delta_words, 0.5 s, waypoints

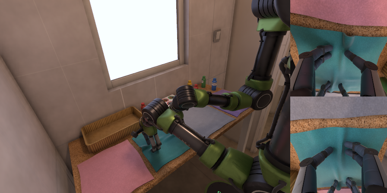R 89 499 552, 0 100 0, 53 0 -85, 28, tips 0 -22 144, 12 23 146, -12 24 146. L -39 499 475, 0 100 0, -53 0 85, 30, tips 0 23 145, 12 -23 146, -12 -25 146. Base. Camera 517, -6 45 89, 99 13 0

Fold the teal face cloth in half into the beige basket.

R down 3 away 1 tipaway 0 open 10t500493501i500504501m500504501 L down 4 away 1 tipaway 0 open 4t500502500i500498501m500500500 B500500500
